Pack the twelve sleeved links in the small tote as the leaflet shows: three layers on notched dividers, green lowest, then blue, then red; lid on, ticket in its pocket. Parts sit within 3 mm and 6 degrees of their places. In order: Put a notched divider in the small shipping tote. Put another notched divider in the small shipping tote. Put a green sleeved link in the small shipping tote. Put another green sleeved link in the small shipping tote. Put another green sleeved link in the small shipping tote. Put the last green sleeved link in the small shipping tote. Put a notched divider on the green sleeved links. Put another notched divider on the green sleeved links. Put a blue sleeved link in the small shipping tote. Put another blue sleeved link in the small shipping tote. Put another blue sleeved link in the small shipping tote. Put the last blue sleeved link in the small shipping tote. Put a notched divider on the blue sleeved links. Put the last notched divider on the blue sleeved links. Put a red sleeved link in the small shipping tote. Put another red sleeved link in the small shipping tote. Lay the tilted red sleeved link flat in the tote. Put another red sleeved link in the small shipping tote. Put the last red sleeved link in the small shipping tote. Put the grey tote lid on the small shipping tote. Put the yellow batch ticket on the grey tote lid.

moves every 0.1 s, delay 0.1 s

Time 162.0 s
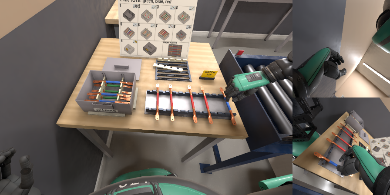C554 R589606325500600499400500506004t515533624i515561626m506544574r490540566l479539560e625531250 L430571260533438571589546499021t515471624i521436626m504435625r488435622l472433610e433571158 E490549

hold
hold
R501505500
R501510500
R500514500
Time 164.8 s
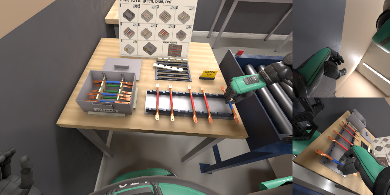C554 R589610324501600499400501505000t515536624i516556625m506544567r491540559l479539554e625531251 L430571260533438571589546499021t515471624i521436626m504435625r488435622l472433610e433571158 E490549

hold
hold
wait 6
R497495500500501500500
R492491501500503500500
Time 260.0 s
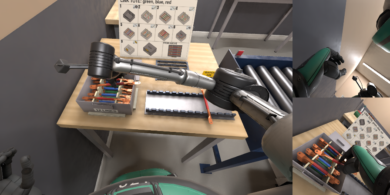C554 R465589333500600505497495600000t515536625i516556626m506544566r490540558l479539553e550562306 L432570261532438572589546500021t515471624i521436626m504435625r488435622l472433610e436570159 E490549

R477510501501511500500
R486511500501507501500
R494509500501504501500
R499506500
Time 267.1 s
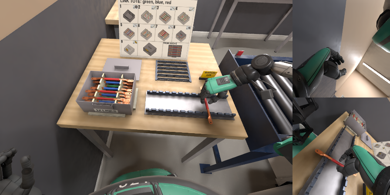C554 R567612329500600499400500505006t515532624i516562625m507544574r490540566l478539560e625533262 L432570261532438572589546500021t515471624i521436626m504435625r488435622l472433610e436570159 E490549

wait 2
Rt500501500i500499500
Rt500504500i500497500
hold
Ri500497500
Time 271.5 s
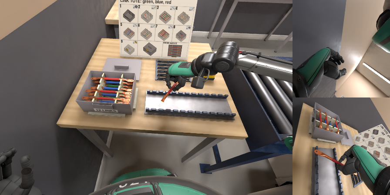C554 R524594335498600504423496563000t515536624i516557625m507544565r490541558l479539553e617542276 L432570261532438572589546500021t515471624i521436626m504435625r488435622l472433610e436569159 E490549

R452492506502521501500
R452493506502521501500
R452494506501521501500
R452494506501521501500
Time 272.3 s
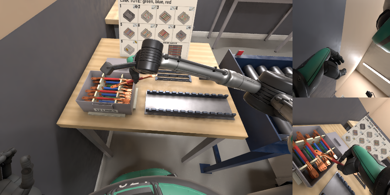C554 R483589340498599510473490596000t515536624i516557625m507544565r490541558l479539553e571561305 L432570261532438572589546500021t515471624i521436626m504435625r488435622l472433610e436569159 E490549

R454501506501520501500e435502509
R458504505501518501500e440501503
R465508504501515501500e451500499
R474511503501512500500
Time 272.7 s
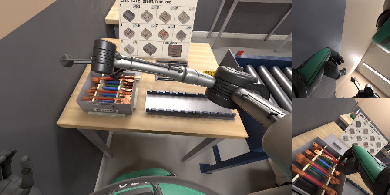C554 R467590340499599511498489599000t515536624i516557625m507544565r490541558l479539553e551563304 L430572260533438571589546499021t515471624i521436626m504435625r488435622l472433610e433571158 E490549

R484511502501508500500
R492510501
hold
R500502500
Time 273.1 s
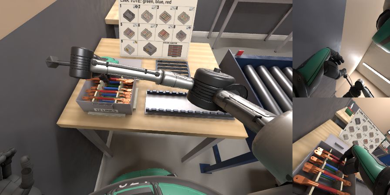C554 R459594342501599512509488599000t515536624i516557625m507544565r490541558l479539553e541562305 L432570261532438572589546500021t515471624i521436626m504435625r488435622l472433610e436569159 E490549

hold
hold
R501504500
R501508500500501501500
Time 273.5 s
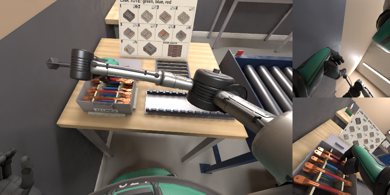C554 R459594342500599513509488599000t515536624i516557625m507544565r490541558l479539553e542562305 L432570261532438572589546500021t515471624i521436626m504435625r488435622l472433610e436569159 E490549

R501512500
R501512500
R500511500
R500510500
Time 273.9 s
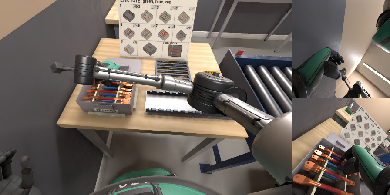C554 R459601341500599512511488599000t515536624i516557625m507544565r490541558l479539553e541566302 L430572260533438571589546499021t515471624i521436626m504435625r488435622l472433610e433571158 E490549

R500508500
R500505500
R500502500
hold
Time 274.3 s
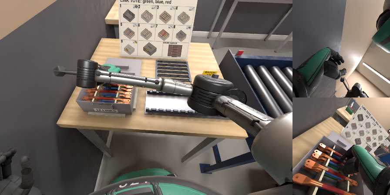C554 R459603341500599512511488599000t515536624i516557625m507544565r490541558l479539553e541567301 L430572260533438571589546499021t515471624i521436626m504435625r488435622l472433610e433571158 E490549

hold
Rt501505499i501495499l500499501
Rt500502500i500498500l500500501
Rt500499500i500501500l500501500
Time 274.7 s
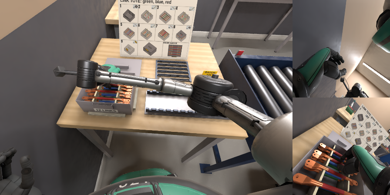C554 R460601343500599512510488599000t515536624i516557626m507544565r490541558l479539554e542565304 L432570261532438572589546500021t515471624i521436626m504435625r488435622l472433610e436569159 E490549

Rt500499500l501501500
Rt500498499i500502499
Rt500498500i499502500
Rt500498500
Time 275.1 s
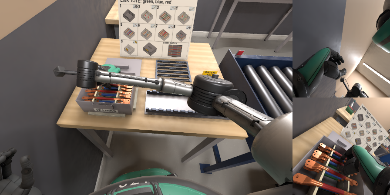C554 R460601343500599512510488599002t515534624i516559625m507544565r490541557l479539553e542565304 L432570261532438572589546500021t515471624i521436626m504435625r488435622l472433610e436569159 E490549

Ri499502500m500500502r500500502l500500501
R500499499i500502500m500498504r500500504l500499502
R500496499t500499500m500500507r500499503l500498503
R500490500r500500502
R500481501m499501504r500500502l501500502
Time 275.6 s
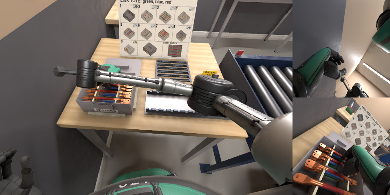C554 R459602341500599512511488599004t515533624i516562625m507543570r490540561l479538556e541567301 L430572260533438571589546499021t515471624i521436626m504435625r488435622l472433610e433571158 E490549

R501473504r500500502
R502465512500499502500m500500502r500500502e502483508
R504460520499499503500m500500502r500500502l500500501e504480510
R505462525498499503500r500500502l500500501
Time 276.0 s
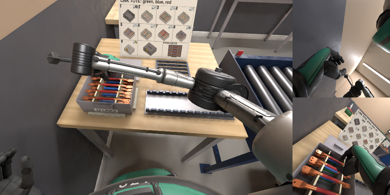C554 R460587347497599512509488599005t515532624i516562625m506543573r490540563l479538557e543559307 L432570261532438572589546500021t515471624i521436626m504435625r488435622l472433610e436569159 E490549

R506469527498499503500r500500502l500500501
R505477526498499503500r500500502l500501501
R504486522499499503500
R503496513499499502500l500501501
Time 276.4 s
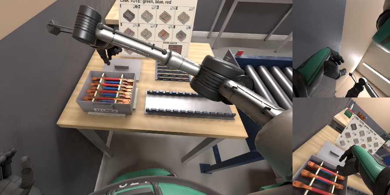C554 R462577357493599509508492599005t515532624i516562625m506543574r490540565l479539559e543554309 L432570261532438572589546500021t515471624i521436626m504435625r488435622l472433610e436569159 E490549

R502503506
hold
hold
hold
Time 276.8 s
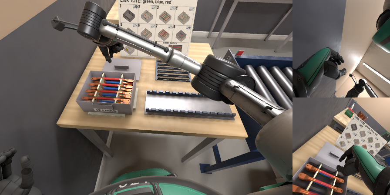C554 R462578358492599509508492599005t515532624i516562625m506543574r490540566l479539559e544555309 L432570261532438572589546500021t515471624i521436626m504435625r488435622l472433610e436569159 E490549

R500500500
Rt500495501i500507501m500500504
Rt500482503i499520503m499504521
Rt500467501i505534501m498525542
Rt501464499i505533499m499548546
Rt501471496i506525495m501559529
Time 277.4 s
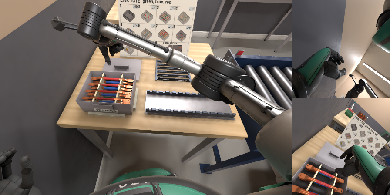C554 R462578358492599509508492599032t514517627i516581628m505547596r490540566l479539559e544555309 L432570261532438572589546500021t515471624i521436626m504435625r488435622l472433610e436569159 E490549

Ri505513497m502539511
Rm502521500
hold
Rm500503499
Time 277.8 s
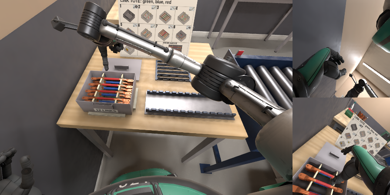C554 R462578358492599509508492599096t515488623i523605625m506603626r490540566l479539559e544555309 L432570261532438572589546500021t515471624i521436626m504435625r488435622l472433610e436569159 E490549

hold
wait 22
R500496501t500505501i500496501m500499500
R501493504t500512502i500490501m500493500
R503497513499500502500t500517501i500486501m500488500
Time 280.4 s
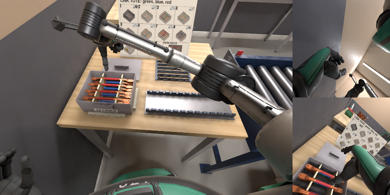C554 R462577359492599509508492599096t516490623i524604625m506606625r490540566l479539559e544554309 L432570261532438572589546500021t515471624i521436626m504435625r488435622l472433610e436569159 E490549

R505506524498499503500t499515501i500487500m500488500
R507519533498498504500t499512500i500488500m500488500
R508529537498498505500t500512500i500488500m500488500
R508537537498499505500t500514500i500488500m500488500e504507498
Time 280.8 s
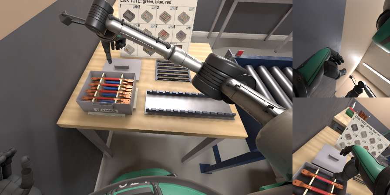C554 R463580367489599506507494600069t515506625i524589625m506592625r490540566l479539559e545554309 L432570261532438572589546500021t515471624i521436626m504435625r488435622l472433610e436569160 E490549

R508538536498499505500t500513500i500488500m500488500e500505498
R507537533498499505500t500510500i500488500m500488500
R505534529498498504500t500502500i500495500m500488500
R503530521499499503500t500502500i500495500m500495500
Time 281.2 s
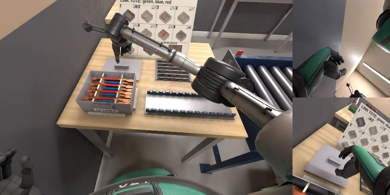C554 R466594381483598502505499600039t515521625i524574625m506577625r490540566l479539559e544556308 L432570261532438572589546500021t515471624i521436626m504435625r488435622l472433610e436569159 E490549

R502525515500500502500t500502500m500495500
R500518508500500502500t500504499i500497499m500500499
R499511505t500501500i500499500m500498500
Rt500501500
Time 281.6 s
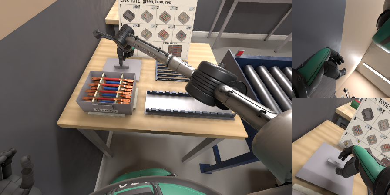C554 R466605387479598500504501600029t515525624i524568625m506570625r490540566l479539559e540558307 L432570261532438572589546500021t515471624i521436626m504435625r488435622l472433610e436569159 E490549

R500502500
hold
hold
hold
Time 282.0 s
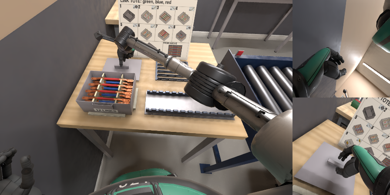C554 R466606388479598500504501600029t515525624i524569625m506569625r490540566l479539559e540558307 L432570261532438572589546500021t515471624i521436626m504435625r488435622l472433610e436569159 E490549

R499503501
R498506501
R497510501
R498513501
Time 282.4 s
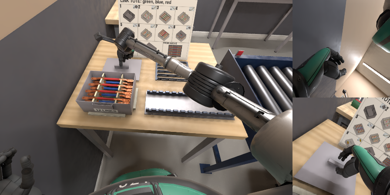C554 R466608388479598500504501600029t515525624i524569625m506569625r490540566l479539559e539558306 L432570261532438572589546500021t515471624i521436626m504435625r488435622l472433610e436569159 E490549

R498513501
R498510500
R499506500
R499504500
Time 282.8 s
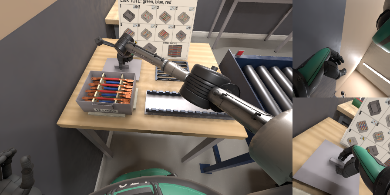C554 R465613388479598500504501600029t515525624i524569625m506569625r490540566l479539559e537559305 L432570261532438572589546500021t515471624i521436626m504435625r488435622l472433610e436569159 E490549

hold
hold
hold
Rt500505500i500495500m500495500
hold
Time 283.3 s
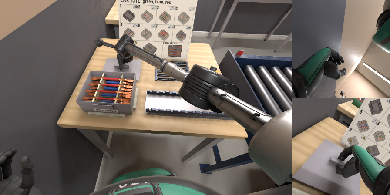C554 R465613388479598500504501600027t515526624i524568626m506568625r490540566l479539559e536559305 L432570261532438572589546500021t515471624i521436626m504435625r488435622l472433610e436569159 E490549

Rt500505500i500494500m500495500
Rt500505500i500494500m500495500
Rt500504500i500494500m500495500
Rt500504500i500494500m500495500
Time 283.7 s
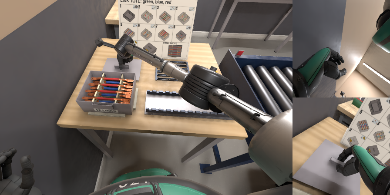C554 R465613388479598500504501600014t515532624i524561626m506561625r490540566l479539559e536559305 L432570261532438572589546500021t515471624i521436626m504435625r488435622l472433610e436569159 E490549

Rt500505500i500499500m500495500
Rt500500499m500495500
Rt500503499i499496499m500499499
Rt501507498i499493498m500497498r500500499l500500499
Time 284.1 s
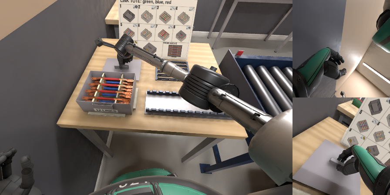C554 R465613388479598500504501600012t515532625i524559626m506558626r490540566l479539559e536559305 L432570261532438572589546500021t515471624i521436626m504435625r488435622l472433610e436569159 E490549

Rt501512497i499493498m500497498r500500497l501500497
Rm500496498
R500497500r500500497
R500493500t501511497i499494498r500500497l501500498
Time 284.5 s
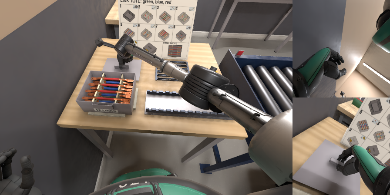C554 R465613388479598500504501600010t515533625i524558626m507558625r490540563l479539557e536559305 L432570261532438572589546500021t515471624i521436626m504435625r488435622l472433610e436570159 E490549

R500491500l500500498
R500493500
Rr500500497l500500498
hold
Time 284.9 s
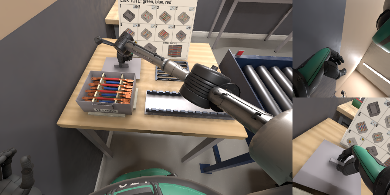C554 R465611388479598500504501600010t515533625i524558626m507559625r490540561l479539555e537559305 L432570261532438572589546500021t515471624i521436626m504435625r488435622l472433610e436569159 E490549

Rr500501497l500501498
Rl501499500
hold
Rl501499501
Rl501499501
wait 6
R501494500
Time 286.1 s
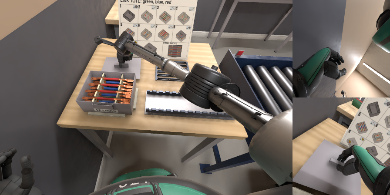C554 R465611388479598500504501600010t515533625i524558626m507559625r490541558l480538554e537559305 L432570261532438572589546500021t515471624i521436626m504435625r488435622l472433610e436569159 E490549

R501488499
R500478499
R499470497
R499459492501500499500e511488507
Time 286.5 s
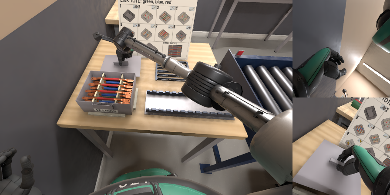C554 R465604388479598500504501600010t515533625i524558626m507559625r490541558l480538554e538557307 L432570261532438572589546500021t515471624i521436626m504435625r488435622l472433610e436569159 E490549

R500453486
R500453477
R499458469500501500500
R498469458
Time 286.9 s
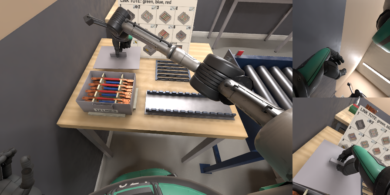C554 R465586380480598502505499600010t515533625i524558626m507559625r490541558l480538554e545554309 L432570261532438572589546500021t515471624i521436626m504435625r488435622l472433610e436570159 E490549

R498481451500501500500
R499493447500501499500e515510497
R499500446500501499500e512511496
R499505449500501499500e508512495
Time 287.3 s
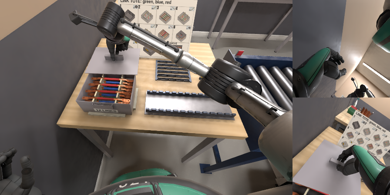C554 R464581360480598504506497600010t515533625i524558626m507559625r490541558l480538554e551558308 L432570261532438572589546500021t515471624i521436626m504435625r488435622l472433610e436569159 E490549

R498508454500501499500e505513495
R498510464e502511495
R499512473499501499500e501509496
R500510484
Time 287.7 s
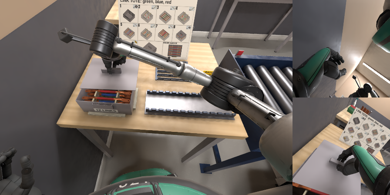C554 R464584346481598505508497600010t515533625i524558626m507559625r490541558l480538554e552562307 L432570261532438572589546500021t515471624i521436626m504435625r488435622l472433610e436569159 E490549

R500509491
R500505497
hold
hold
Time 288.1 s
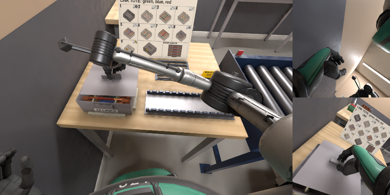C554 R464589341481598504510498600010t515533625i524558626m507559625r490541558l480538554e552566303 L430572260533438571589546499021t515471624i521436626m504435625r488435622l472433610e433571158 E490549

hold
R496502496
R493505493500501500500
R491508492
R492508492
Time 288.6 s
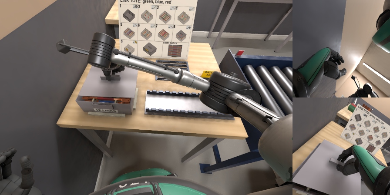C554 R462588341481598504509498600010t515533625i524558626m507559625r490541558l480538554e551565305 L432570261532438572589546500021t515471624i521436626m504435625r488435622l472433610e436569159 E490549

R492506493
R493503493
R494501495
R496501496
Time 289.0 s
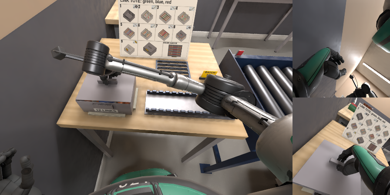C554 R459591338481598504509498600010t515533625i524558626m507559625r490541558l480538554e548566304 L432570261532438572589546500021t515471624i521436626m504435625r488435622l472433610e436569159 E490549

R499502499499500501500
R500504500498500502500
R502504502498500502500
R503504502498500502500
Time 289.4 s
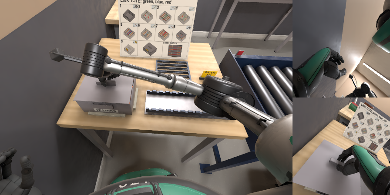C554 R459592337480598503509499600009t515534624i524558626m507559625r490541558l480538554e549567304 L432570261532438572589546500021t515471624i521436626m504435625r488435622l472433610e436569159 E490549

R503505502
R503505502
hold
R502504502
